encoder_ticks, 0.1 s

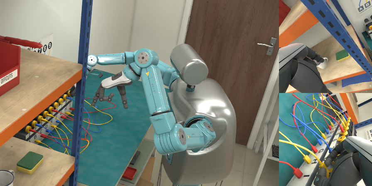R joints 104 59 -101 66 126 -53 -80, 628 -409 908, 29 -12 -95, 39 92 0, 1, tips 21 35 106, 19 58 107, 7 45 63. L joints 130 49 -58 91 85 -115 39, 474 301 1273, 0 0 -100, -100 0 0, 72, tips 15 12 123, 16 -105 124, 6 -44 74. Torso joints 231. Base. Camera 565 1471 1938, -14 -88 -46, -99 9 14
3229,2725,895,2794,3480,1449,1140,1,21,35,106,19,58,107,7,45,63,3525,2608,1385,3086,3013,734,2496,72,15,12,123,16,-105,124,6,-44,74,231,0,0,2048

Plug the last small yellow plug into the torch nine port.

3233,2740,892,2822,3470,1457,1154,0,19,53,96,22,41,96,7,44,63,3526,2609,1386,3086,3013,734,2496,72,15,12,123,16,-106,124,6,-44,74,231,0,0,2048
